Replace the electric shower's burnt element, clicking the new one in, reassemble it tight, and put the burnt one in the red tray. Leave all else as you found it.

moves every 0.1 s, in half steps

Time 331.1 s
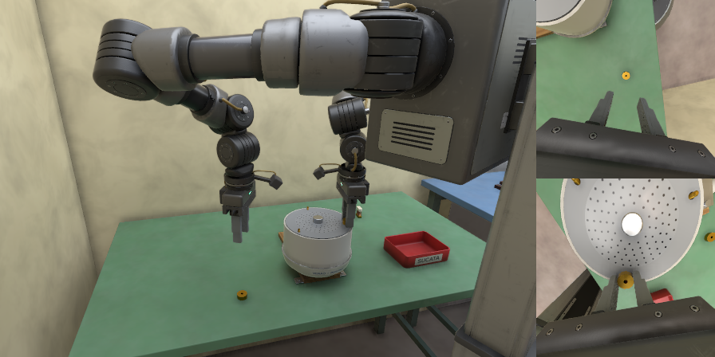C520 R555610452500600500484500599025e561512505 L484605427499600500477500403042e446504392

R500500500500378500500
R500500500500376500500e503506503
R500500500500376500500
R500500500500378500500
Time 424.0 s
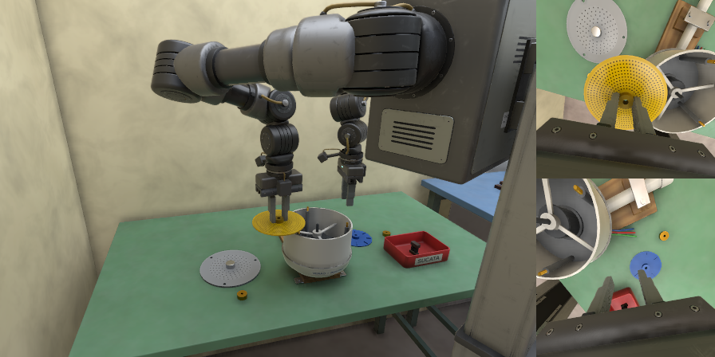C520 R564611488500600500490500599042e589510534 L510603446500600500593500538023e459509424

R550590555500458500500 L605502550500458500500e585500608
R544596549500458500500e568572522 L601506546500456500500e586514592
R537600539500456500500e564582512 L587508537500456500500e574518570
R531602531501456501500e562588502 L567508529501456499500e561502554
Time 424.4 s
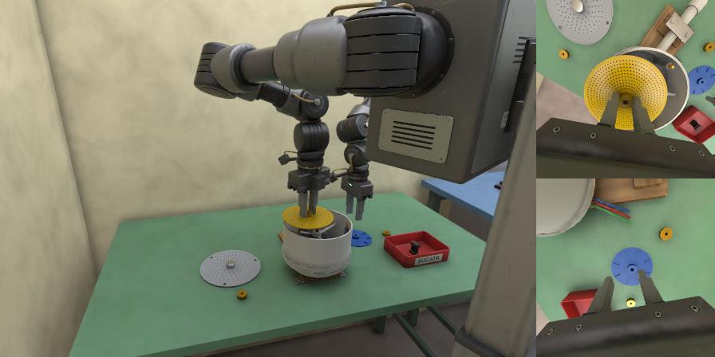C520 R573630498500600499462501592042e602524538 L530604455500600499578500563023e476510443

R523588522501456501500e549576495 L541506518501458499500e544488538
R516568515500458500500e531552494 L523502511501460499500e526486522
R507542510500458500500e517530494 L509500503500474500500e510496510
R503524506500460500500e517524497
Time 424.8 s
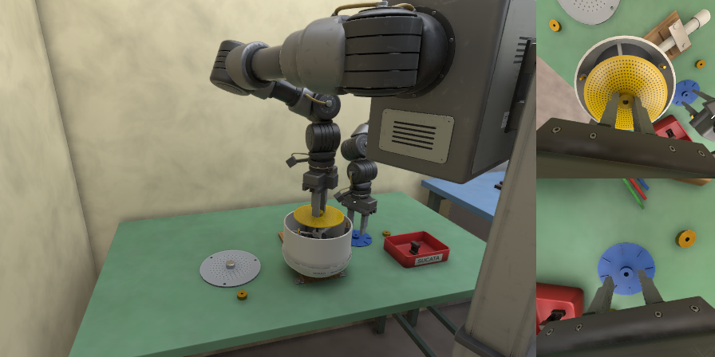C520 R577645502500600500437501577042e609536537 L536605457500600500559500581023e482508449

R500508503501474501500e516516498
R501502499500488500500
hold
hold
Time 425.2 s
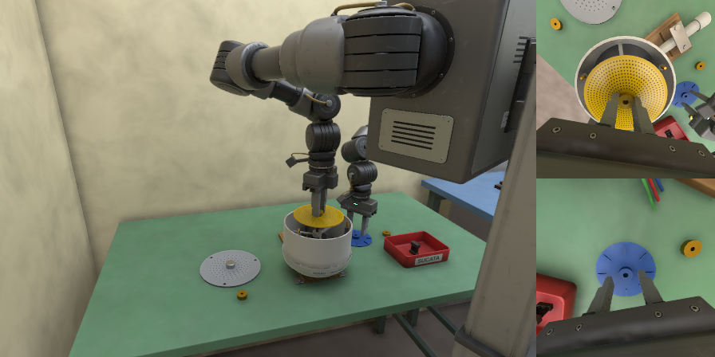C520 R577646502500600500428500569042e611538537 L536605457500600500559500581023e482508449

hold
R499512499 L499522499
R500522500 L500544500
R503522500 L500558500
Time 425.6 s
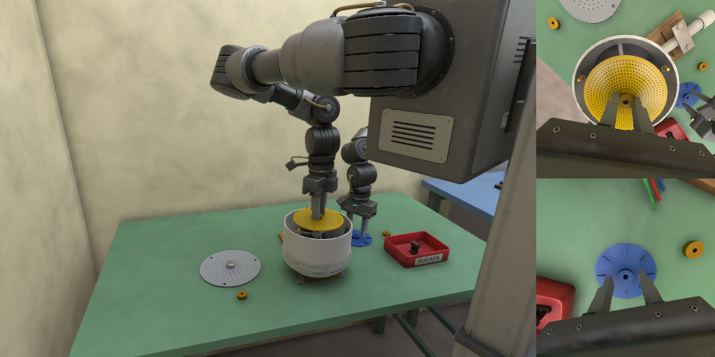C520 R577648502500600500428500569042e611539536 L536609457500600500559500581023e482512448

R500514500 L500552500
R500508500 L500538500
R500504500501500501460 L500522500
R501502499500500500460 L500512500
